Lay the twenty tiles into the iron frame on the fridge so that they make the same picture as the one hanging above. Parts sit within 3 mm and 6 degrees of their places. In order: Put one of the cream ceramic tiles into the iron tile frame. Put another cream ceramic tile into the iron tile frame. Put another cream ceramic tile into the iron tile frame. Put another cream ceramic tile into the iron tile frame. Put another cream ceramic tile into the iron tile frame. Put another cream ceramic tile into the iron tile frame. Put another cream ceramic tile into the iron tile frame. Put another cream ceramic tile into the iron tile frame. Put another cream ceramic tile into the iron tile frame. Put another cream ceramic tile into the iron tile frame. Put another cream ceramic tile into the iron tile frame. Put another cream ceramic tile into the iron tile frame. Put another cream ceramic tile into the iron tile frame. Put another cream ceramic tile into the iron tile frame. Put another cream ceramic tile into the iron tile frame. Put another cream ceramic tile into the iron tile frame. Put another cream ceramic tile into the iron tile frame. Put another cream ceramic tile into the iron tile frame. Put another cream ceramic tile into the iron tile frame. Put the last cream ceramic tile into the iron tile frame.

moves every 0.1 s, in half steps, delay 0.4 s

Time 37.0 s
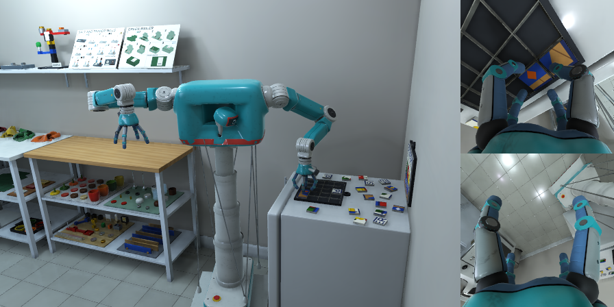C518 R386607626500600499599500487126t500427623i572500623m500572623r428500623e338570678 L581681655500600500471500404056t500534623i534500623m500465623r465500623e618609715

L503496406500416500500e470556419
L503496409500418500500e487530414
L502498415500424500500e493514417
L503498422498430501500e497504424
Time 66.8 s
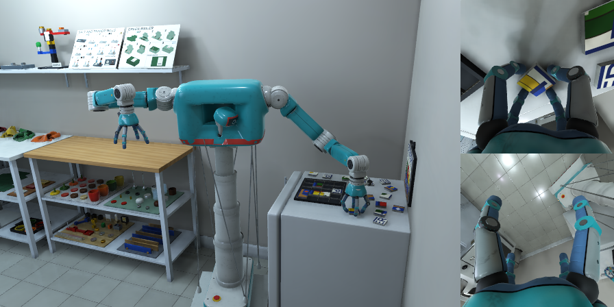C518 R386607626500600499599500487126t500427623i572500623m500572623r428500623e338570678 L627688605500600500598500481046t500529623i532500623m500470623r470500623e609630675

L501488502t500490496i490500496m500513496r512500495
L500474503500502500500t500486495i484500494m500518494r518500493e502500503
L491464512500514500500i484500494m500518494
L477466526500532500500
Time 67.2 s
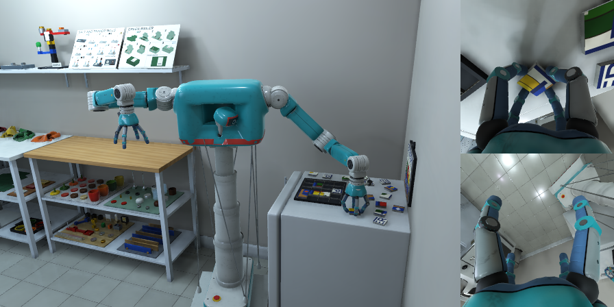C518 R386607626500600499599500487126t500427623i572500623m500572623r428500623e338570678 L627688605500600500598500481043t500527624i528500623m500470623r472500624e609630675

L461478541500556500500
L445492556500574500500
L439498562500584500500
L438498563500586500500e513480563
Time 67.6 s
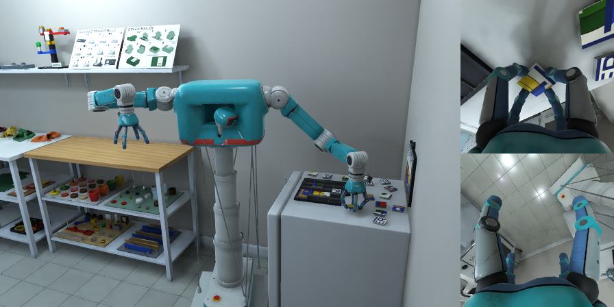C518 R386607626500600500599500487126t500427623i572500623m500572623r428500623e338570678 L625683607500600500597500474040t500525623i527500623m500472623r474500623e609629676

L439498562499584498500e513478559
L439498562500584500500e515470555
L439498562500586500500e516464546
L439498562500584500500
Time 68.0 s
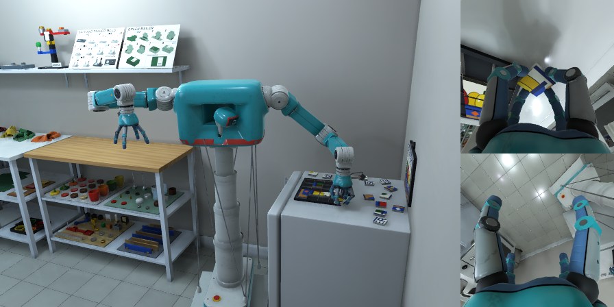C518 R386607626500600499599500487126t500427623i572500623m500572623r428500623e338570678 L614682618500600500568500427040t500525623i527500623m500472623r474500623e613626689

L444500559500578500500
L451498551500570500500
L466498534500550500500
L479500522500528500500
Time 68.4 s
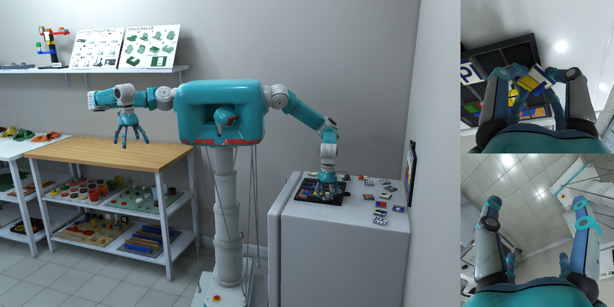C518 R386607626500600499599500487126t500427623i572500623m500572623r428500623e338570678 L600682632500600499511499401039t500525623i527500623m500472623r474500623e616620700

L492502509500512500500
L497502502
L500500500
hold
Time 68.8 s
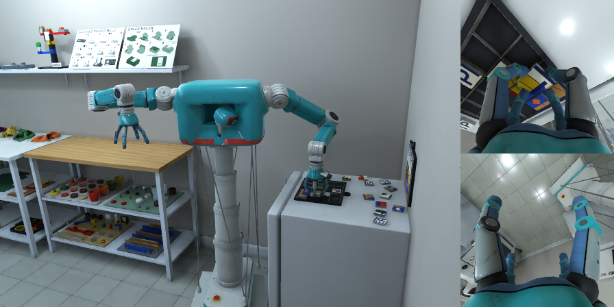C518 R386607626500600499599500487126t500427623i572500623m500572623r428500623e338570678 L591682641500600500467500406039t500525623i527500623m500472623r474500623e619613705

hold
hold
hold
L493500498
L488504494
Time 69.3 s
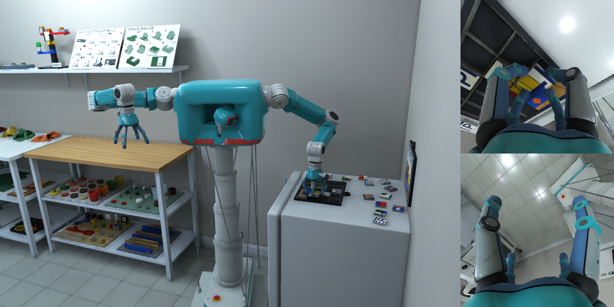C518 R386607626500600499599500487126t500427623i572500623m500572623r428500623e338570678 L590682642500600500464500407039t500525623i527500623m500472623r474500623e619612706

L491504495
L496504498
hold
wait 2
L501500502t500494498i492500497m500509497r508500497
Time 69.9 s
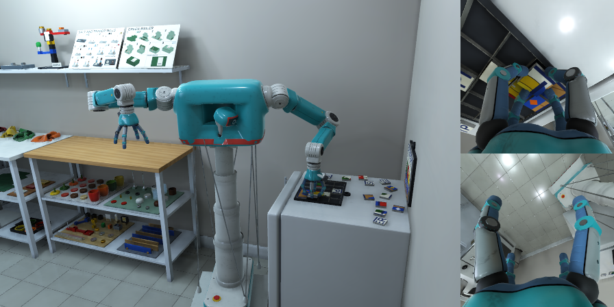C518 R386607626500600499599500487126t500427623i572500623m500572623r428500623e338570678 L589683641500600500464500407039t500525623i527500623m500472623r474500623e619614704

Lt500499500i499500500m500501500r501500500
Lt500501500i501500500m500499500r499500500
L500498500t500503500i503500500m500497500r498500500
Lt500504500i504500500m500496500r497500500
L500496500t500508500i507500500m500493500r493500500
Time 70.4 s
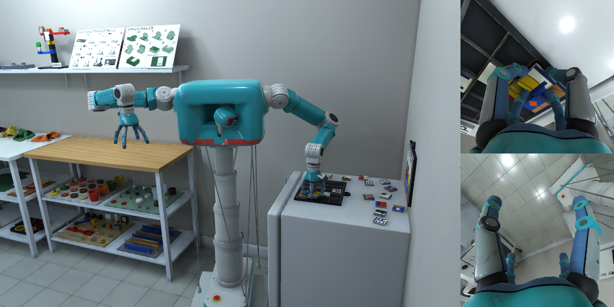C518 R386607626500600499599500487126t500427623i572500623m500572623r428500623e338570678 L589684641500600500464500407040t500525623i527500623m500472623r473500623e619614704

L500490500i504500500r494500500
L503484500t500504499m500497500r496500500
L518482501500498500500m500501500
L541486501500496500500m500501500
L573492499500494500500
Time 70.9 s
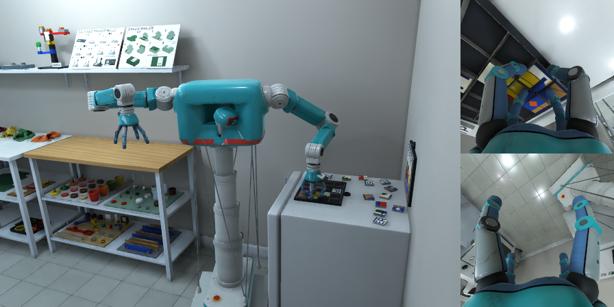C518 R386607626500600499599500487126t500427623i572500623m500572623r428500623e338570678 L589684641500600500464500407050t500531624i532500623m500467623r469500623e619614704

L598496495500490500500
L610498495500488500500e510474513
L612498497500490500500e507480509
L612498497500490500500
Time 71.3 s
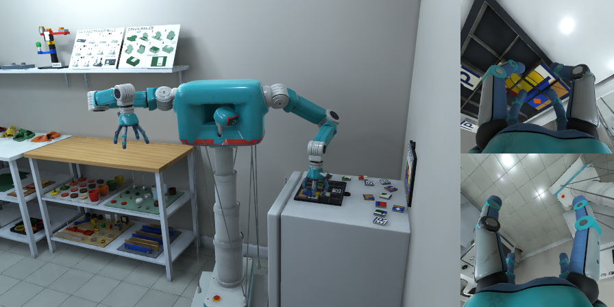C518 R386607626500600499599500487126t500427623i572500623m500572623r428500623e338570678 L593681641500600500466500406056t500535623i534500623m500465623r466500623e620611705

L610496495500490500500
L610496495500490500500
L608498495499490498500
L602498497499490498500
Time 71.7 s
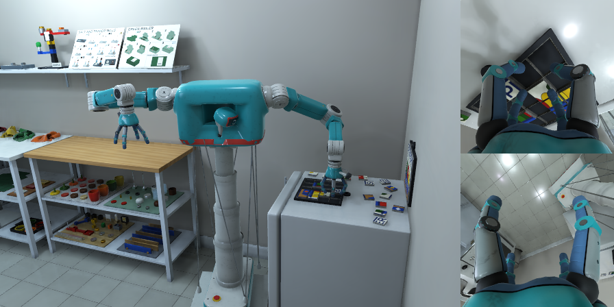C518 R386607626500600499599500487126t500427623i572500623m500572623r428500623e338570678 L615681640500600500473500404056t500535623i534500623m500465623r466500623e623605708

L590498498500490500500
L564500498
L537504499500496497500
L516502501500498497500
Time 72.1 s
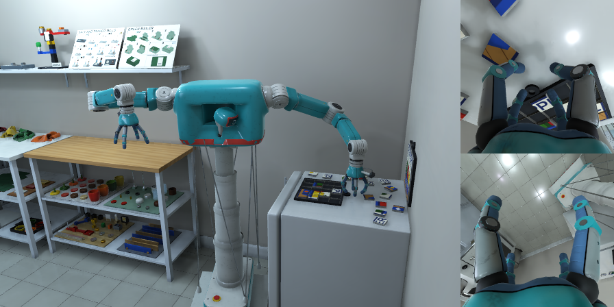C518 R386607626500600499599500487126t500427623i572500623m500572623r428500623e338570678 L639681639499600500480500402056t500535623i534500623m500465623r466500623e625602705

hold
hold
hold
hold
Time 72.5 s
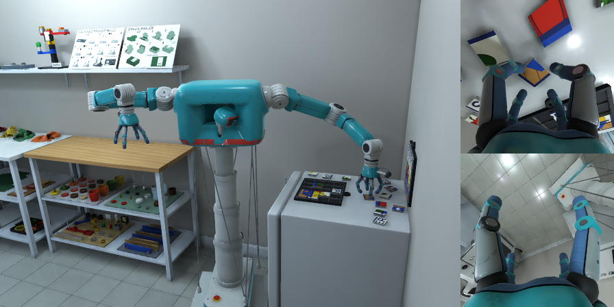C518 R386607626500600499599500487126t500427623i572500623m500572623r428500623e338570678 L653682639500600500485500401056t500535623i534500623m500465623r466500623e626602700

L498510504
L498520507
L499524506500498500500
L500520503e492520496
L498516501
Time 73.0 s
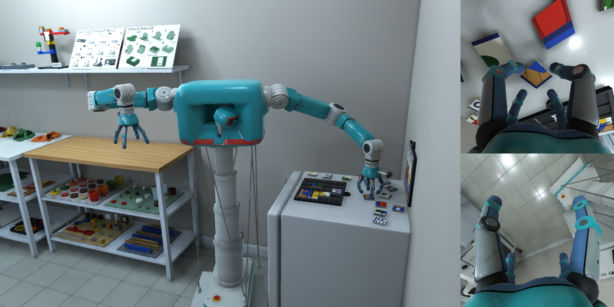C518 R386607626500600499599500487126t500427623i572500623m500572623r428500623e338570678 L654682638500600500485500401056t500535623i534500623m500465623r466500623e626602700

L500510500
L500504500
hold
hold
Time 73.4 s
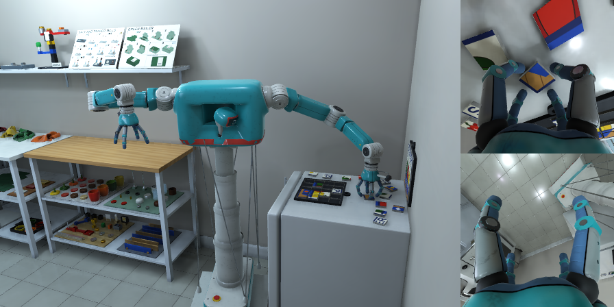C518 R386607626500600499599500487126t500427623i572500623m500572623r428500623e338570678 L654687639500600500486500401056t500535623i534500623m500465623r466500623e625605699

Lt500496500i496500500m500505500r505500500
L500496500
Lt500496500i496500500m500505500r505500500
L501498502t500496500i496500500m500505500r505500500
Lt500496500i496500500m500505500r505500500
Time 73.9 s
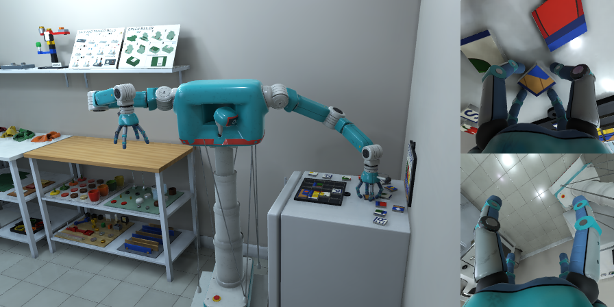C518 R386607626500600499599500487126t500427623i572500623m500572623r428500623e338570678 L654688639500600500486500401056t500535623i534500623m500465623r466500623e624606699

Lt500496500i496500500m500505500r505500500
Lt500496500i501500500m500501500r501500500
L500496500t500498499i496500498m500505498r505500498
L500486500t500494498i489500497m500512496r512500496
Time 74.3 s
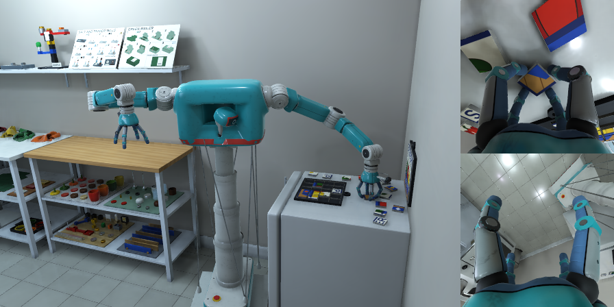C518 R386607626500600499599500487126t500427623i572500623m500572623r428500623e338570678 L654688639500600500486500401045t500529623i529500623m500471623r472500623e624606699

L497472502t500490496i482500494m500518493r518500493
L487466513500502500500t500489496
L474466525500504500500i484500494
L453480544500506500500
L437492559500506500500
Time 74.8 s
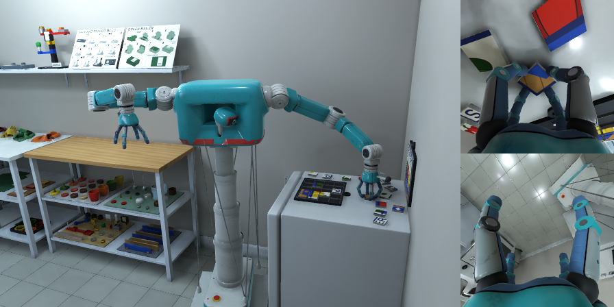C518 R386607626500600499599500487126t500427623i572500623m500572623r428500623e338570678 L654687639500600500486500401041t500527623i528500623m500473623r473500623e624606699

L429498565500508500500e479488574
L428498566501508502500
L429498565501508502500
L429498565500508500500
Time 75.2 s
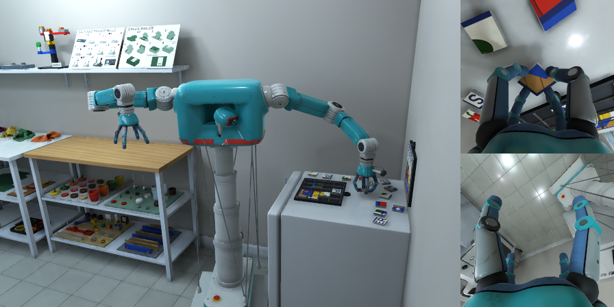C518 R386607626500600499599500487126t500427623i572500623m500572623r428500623e338570678 L648681645500600500483500401040t500527623i527500623m500473623r474500623e625600707

L429500565498508501500
L429500565498508501500
L428500566500508500500e443510570
L428498566501508502500e417534579
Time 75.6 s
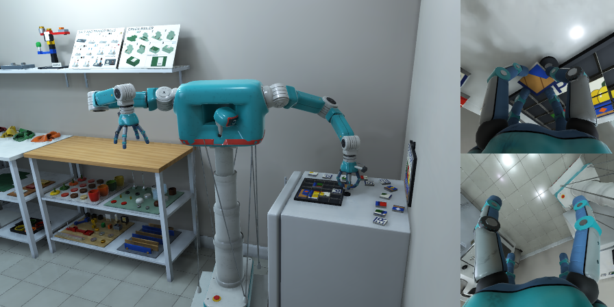C518 R386607626500600499599500487126t500427623i572500623m500572623r428500623e338570678 L632681659500600500478500403040t500527623i527500623m500473623r474500623e620597722

L428498566501508502500e403538578
L428500566500508500500e391534572
L434500562500506500500e367546563
L442498553500506500500e350556548
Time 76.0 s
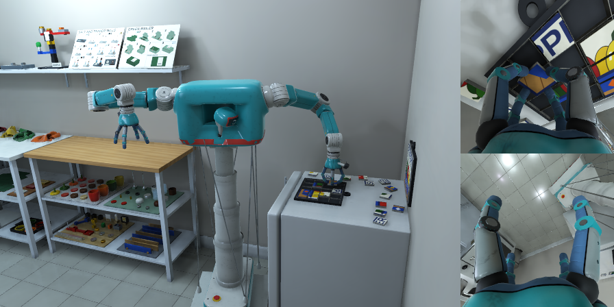C518 R386607626500600499599500487126t500427623i572500623m500572623r428500623e338570678 L617681673500600499472500404040t500527623i527500623m500473623r474500623e611595737

L458500538e380544525
L474500522503502500500e426526509
L489502509e467514503
L497504502
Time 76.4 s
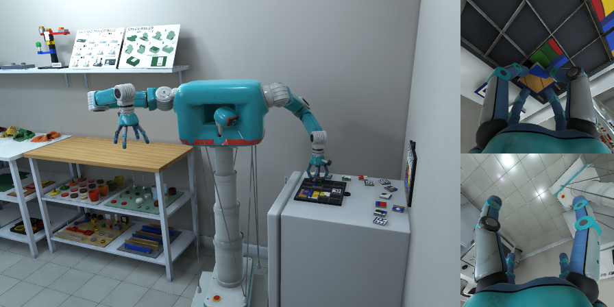C518 R386607626500600499599500487126t500427623i572500623m500572623r428500623e338570678 L602681686500600499467499406040t500527623i527500623m500473623r474500623e587603753

L500502500500500500500
hold
hold
hold
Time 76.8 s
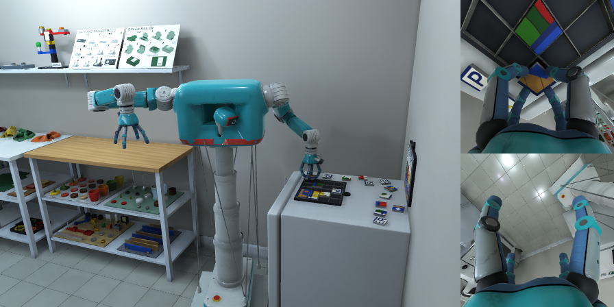C518 R386607626500600499599500487126t500427623i572500623m500572623r428500623e338570678 L595681692500600500464500407040t500527623i527500623m500473623r474500623e568610756

hold
L498504501
L497510502
L497512502
L498510501
hold
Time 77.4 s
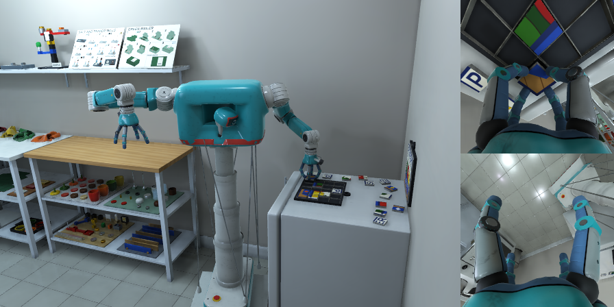C518 R386607626500600499599500487126t500427623i572500623m500572623r428500623e338570678 L595682692500600500464500407040t500527623i527500623m500473623r474500623e569610756

hold
hold
L500500500t500495498i492500497m500508497r509500497
L500502500t500501500i499500500m500501500r501500500
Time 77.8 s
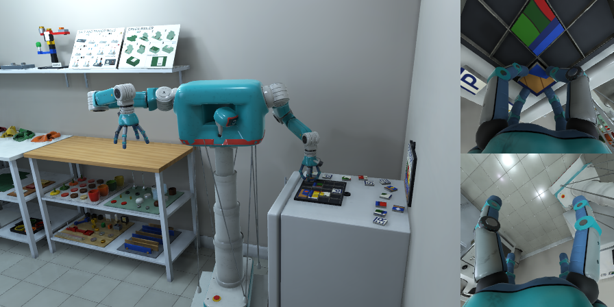C518 R386607626500600499599500487126t500427623i572500623m500572623r428500623e338570678 L595685692500600500464500407040t500527623i527500623m500473623r474500623e568611756

Lt500502500i501500500m500499500r499500500
Lt500502500i502500500m500497500r497500500
Lt500503500i503500500m500496500r496500500
L500498500t500505500i505500500m500493500r492500500
L500490500m500492501r491500501
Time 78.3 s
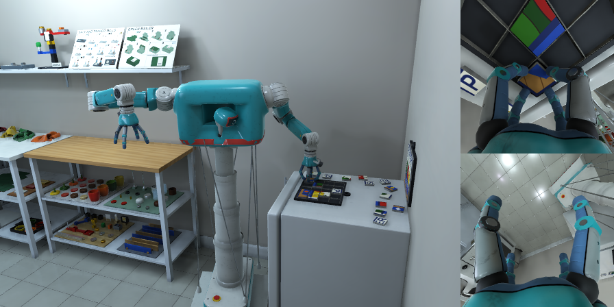C518 R386607626500600499599500487126t500427623i572500623m500572623r428500623e338570678 L595685692500600500464500407041t500528623i528500623m500473623r474500623e568611756

L503480500
L513478507498502501500m500498500r498500500e495492504
L527482515e491496505
L548490526500506500500e497498502
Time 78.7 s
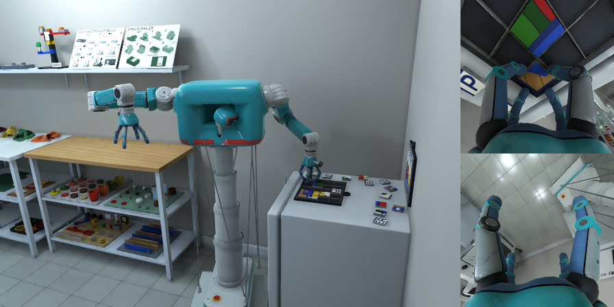C518 R386607626500600499599500487126t500427623i572500623m500572623r428500623e338570678 L595685692500600500464500407048t500532623i532500623m500470623r470500623e568611756

L567496534500508500500e508496501
L574498536500510500500e513498497
L574500536499510498500e508508494
L568500536499508498500e500524487
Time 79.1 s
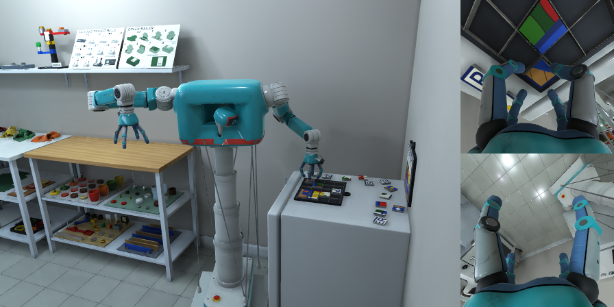C518 R386607626500600499599500487126t500427623i572500623m500572623r428500623e338570678 L598681694499600500464499407056t500534623i534500623m500465623r465500623e567610756

L559498530500506500500e499530483
L542500521502506499500e501526484
L525504513e499518488
Le498510494
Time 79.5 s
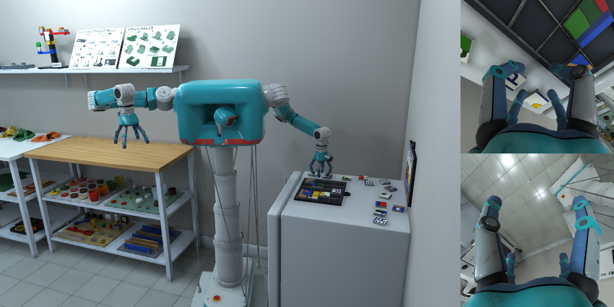C518 R386607626500600499599500487126t500427623i572500623m500572623r428500623e338570678 L613681701500600499457499410055t500534623i534500623m500465623r465500623e569610756

hold
L500498500
hold
hold
